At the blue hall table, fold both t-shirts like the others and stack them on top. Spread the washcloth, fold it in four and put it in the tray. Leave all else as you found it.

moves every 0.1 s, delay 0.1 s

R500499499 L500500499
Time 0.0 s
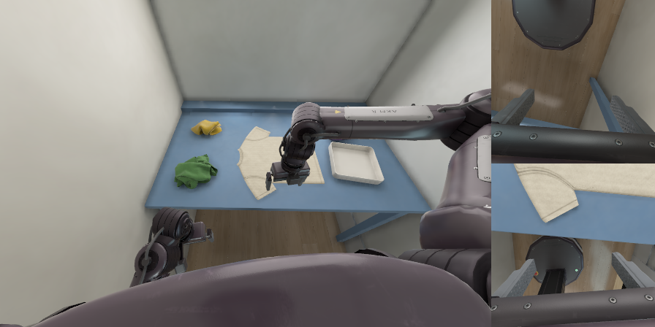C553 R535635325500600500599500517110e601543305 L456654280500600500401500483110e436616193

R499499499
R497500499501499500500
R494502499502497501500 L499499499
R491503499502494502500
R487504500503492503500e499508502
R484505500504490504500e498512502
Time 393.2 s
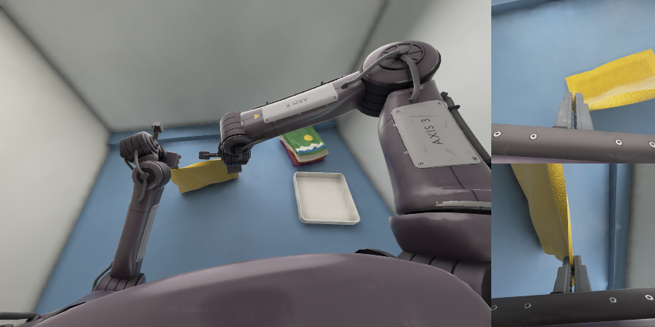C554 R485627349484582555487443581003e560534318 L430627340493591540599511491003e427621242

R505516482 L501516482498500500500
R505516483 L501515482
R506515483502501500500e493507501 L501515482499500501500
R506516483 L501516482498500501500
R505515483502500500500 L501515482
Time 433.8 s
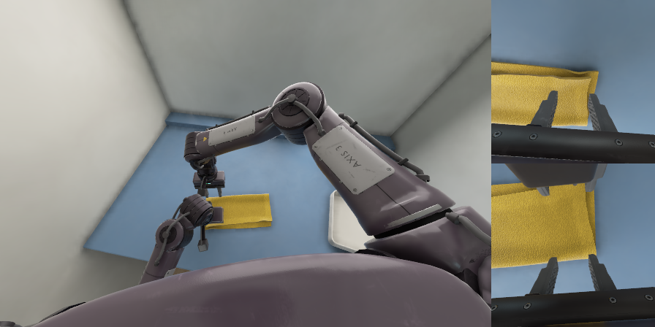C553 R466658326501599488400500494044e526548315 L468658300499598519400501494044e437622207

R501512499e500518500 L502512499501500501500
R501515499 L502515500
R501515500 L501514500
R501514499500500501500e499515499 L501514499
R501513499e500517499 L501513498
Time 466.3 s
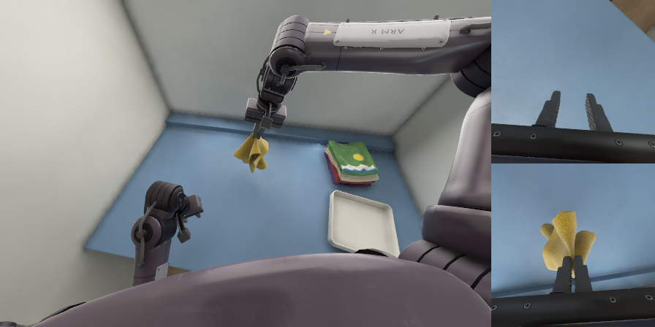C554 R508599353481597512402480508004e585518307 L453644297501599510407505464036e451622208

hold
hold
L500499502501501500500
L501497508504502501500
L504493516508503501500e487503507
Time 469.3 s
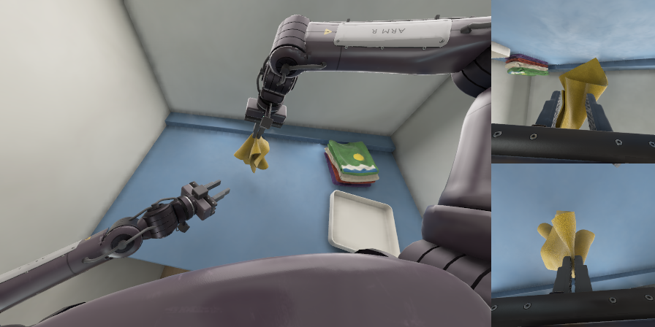C554 R508599353481597512402480508004e585518307 L481625319562541567426500568036e376581230

hold
hold
hold
hold
hold
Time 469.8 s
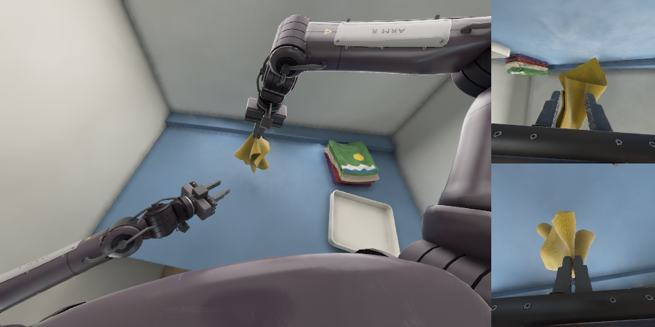C554 R508599353481597512402480508004e585518307 L481625319562541567426500568036e376581230

hold
hold
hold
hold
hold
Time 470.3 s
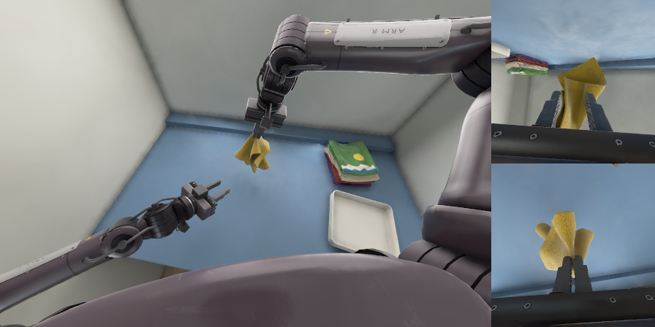C554 R508599353481597512402480508004e585518307 L481625319562541567426500568036e376581230

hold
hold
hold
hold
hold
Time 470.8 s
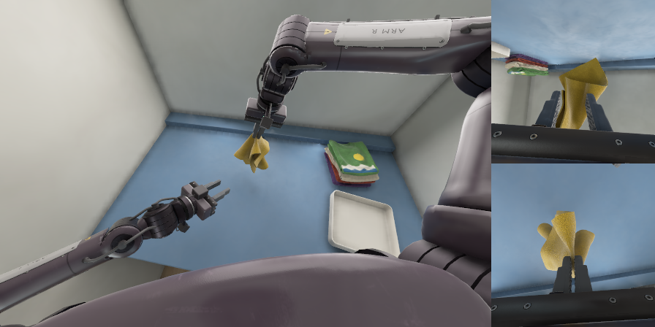C554 R508599353481597512402480508004e585518307 L481625319562541567426500568036e376581230

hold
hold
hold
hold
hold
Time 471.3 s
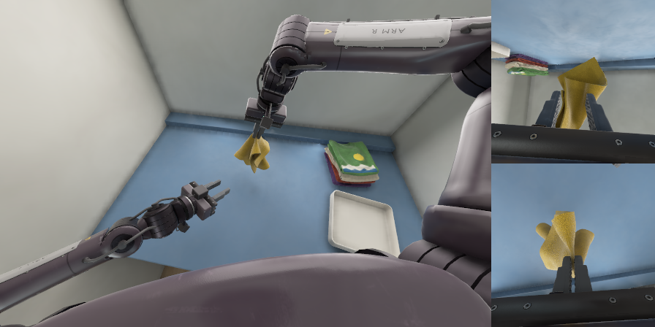C554 R508599353481597512402480508004e585518307 L481625319562541567426500568036e376581230

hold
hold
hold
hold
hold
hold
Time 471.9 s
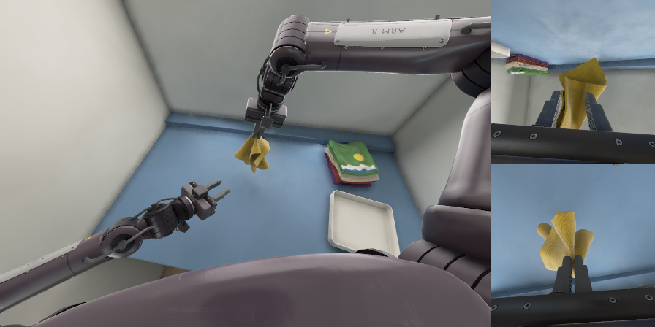C554 R508599353481597512402480508004e585518307 L481625319562541567426500568036e376581230

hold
L512502506503494498500
L524504513505488497500
L529506514506486497500
L529506513506485497500
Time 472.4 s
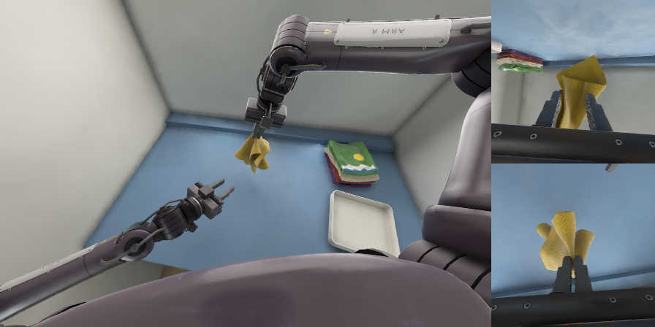C554 R508599353481597512402480508004e585518307 L486626322557537574421500561036e382590232

L528505513506485497500
L527505513506485497500
L527506513506485496500
L525505512505486497500
L515502506503491498500
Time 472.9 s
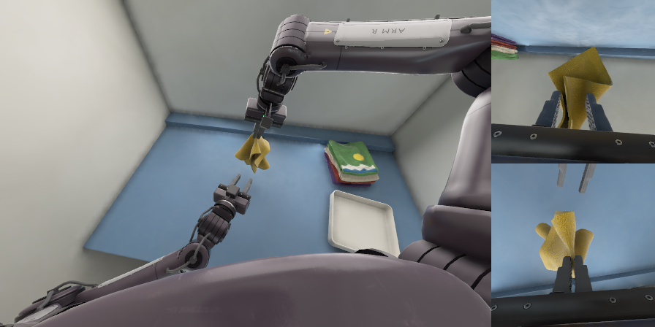C554 R508599353481597512402480508004e585518307 L501629330536525590407500537036e407614235

L506501501
hold
L498499499
hold
hold
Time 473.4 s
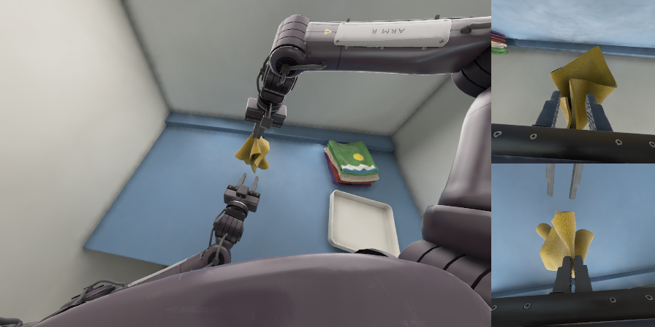C554 R508599353481597512402480508004e585518307 L505630332529522593405500530036e416619235

hold
hold
hold
hold
hold
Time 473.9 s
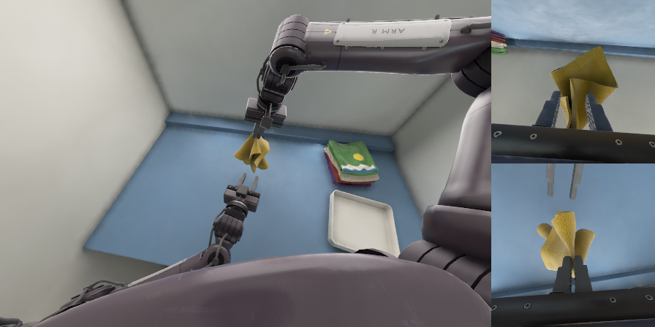C554 R508599353481597512402480508004e585518307 L505630332529522593405500530036e416619235

hold
hold
hold
hold
hold
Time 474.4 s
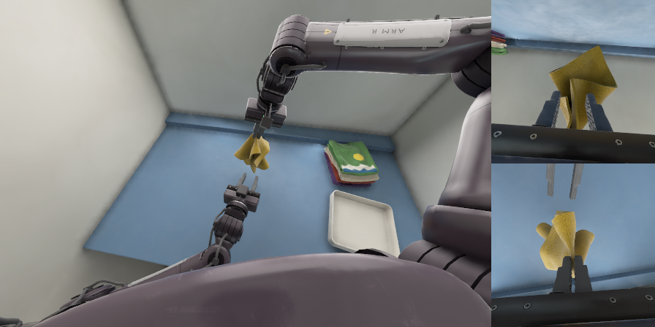C554 R508599353481597512402480508004e585518307 L505630332529522593405500530036e416619235

L505502505501499500500
L509504511502497500500e517504511
L509504514503496500500
L508503515502497500500
L506503515
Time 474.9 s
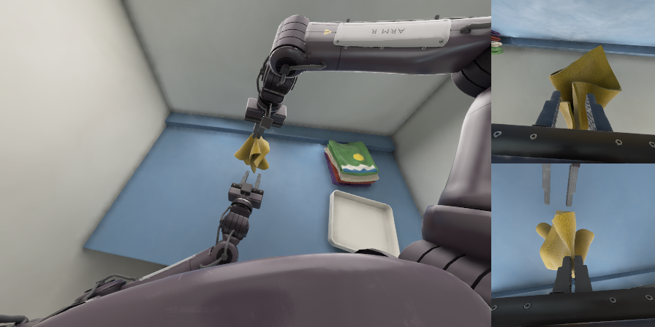C554 R508599353481597512402480508004e585518307 L508632337526520595404500526036e422620238

L505502515
L503502517
L503501516
L501500510
hold
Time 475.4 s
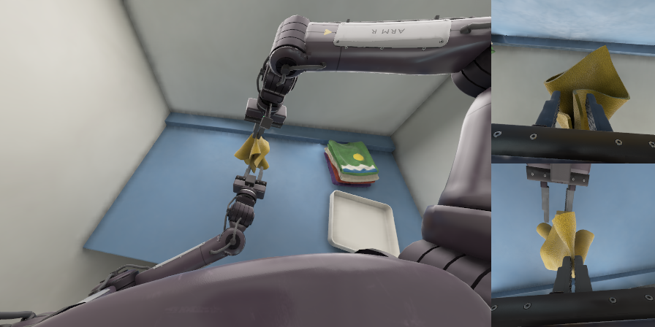C554 R508599353481597512402480508004e585518307 L510633346525519595403499525036e427621243

hold
hold
hold
hold
L499499498
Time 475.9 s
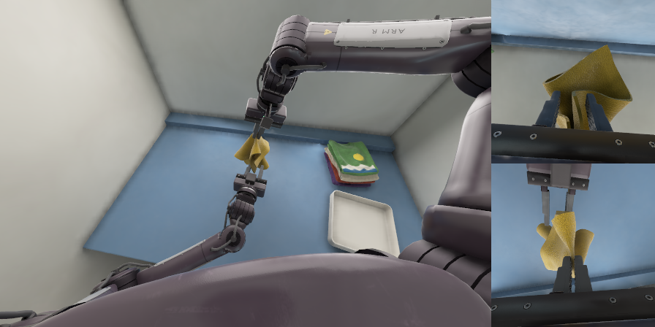C554 R508599353481597512402480508004e585518307 L510633347525519595403499525036e427621244

L498499498
hold
hold
L500499499
L500499499500500500495
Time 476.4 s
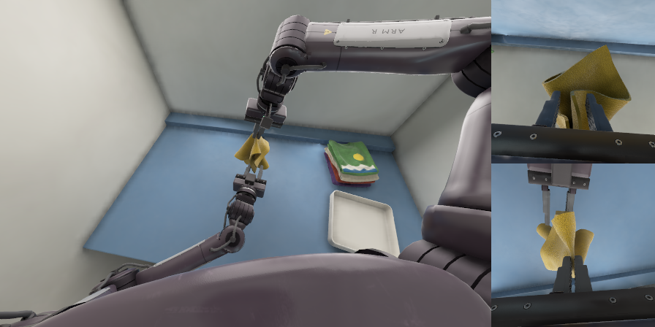C554 R508599353481597512402480508004e585518307 L510633347525519595403499525036e427621243

hold
hold
hold
hold
L499499499501500500495
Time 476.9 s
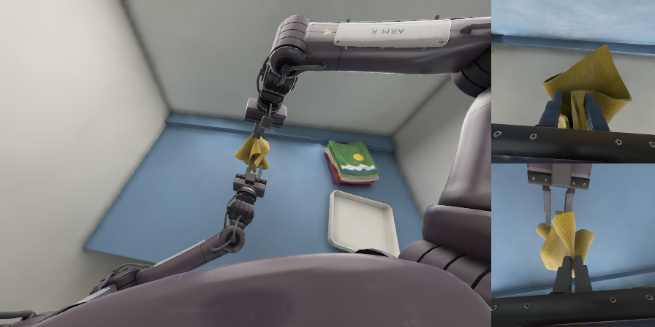C554 R508599353481597512402480508004e585518307 L510633347525519595403499525031e427621243

hold
L500500499500500500495
hold
L499499499500500500495
hold
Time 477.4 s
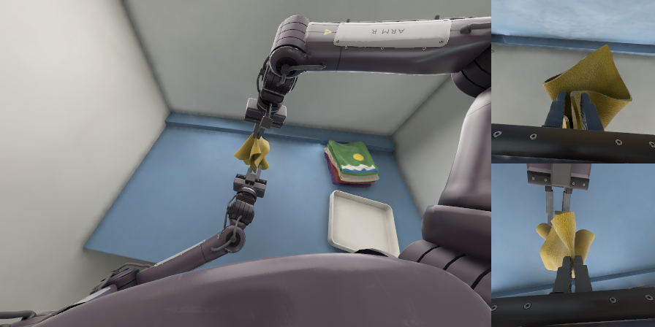C554 R508599353481597512402480508004e585518307 L510633347525519595403499525016e427621243

L499499499500500500495
hold
L500499498500500500497
hold
L500500499500500500497
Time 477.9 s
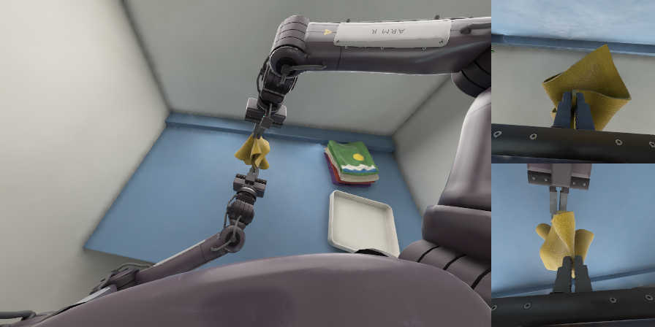C554 R508599353481597512402480508004e585518307 L510633347525519595403499525006e427621243

hold
L499499499
hold
hold
L499499499500500499505
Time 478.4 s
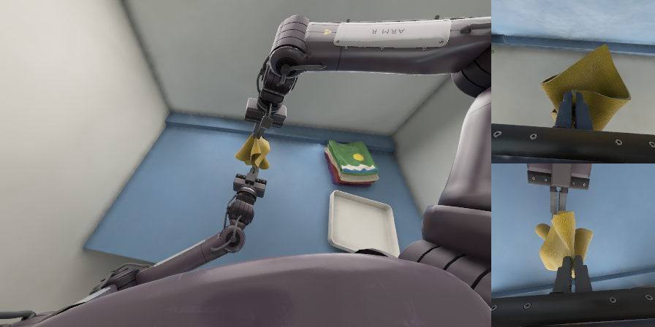C554 R508599353481597512402480508004e585518307 L510633347525519595403499525003e427621243

hold
hold
hold
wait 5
L500499498e496496511
Le490490525
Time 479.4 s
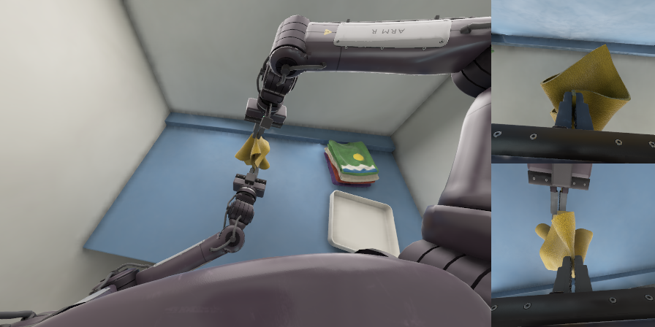C554 R508599353481597512402480508004e585518307 L510633347525519595403500525003e427621243

Le487485533
L499500500e488483535
Le491481535
Le493479534
Le496477533
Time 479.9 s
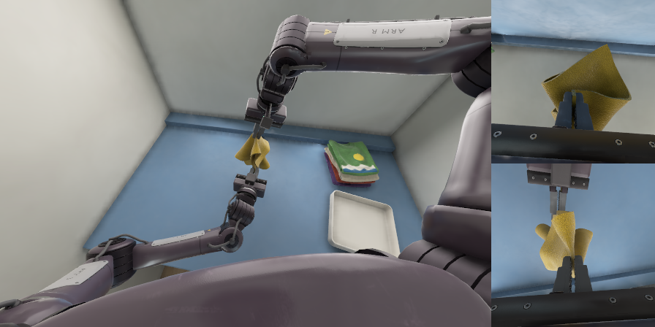C554 R508599353481597512402480508004e585518307 L510633347525519595403500525003e421613259

Le498476533
Le501475532
Le504475530
Le506473529
Le509472528
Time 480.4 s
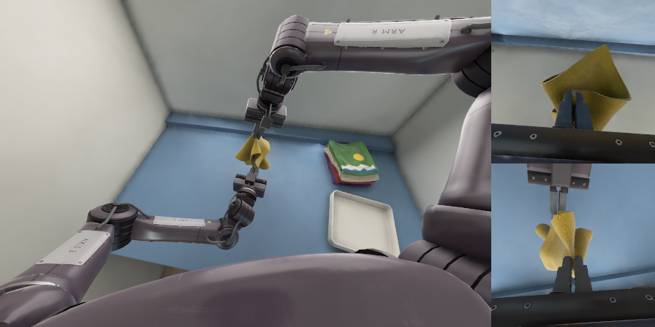C554 R508599353481597512402480508004e585518306 L510633347525519595403500525003e420600276

Le511471526
Le513471524
Le515470522
Le517470520
L497497498499500502500e512469517
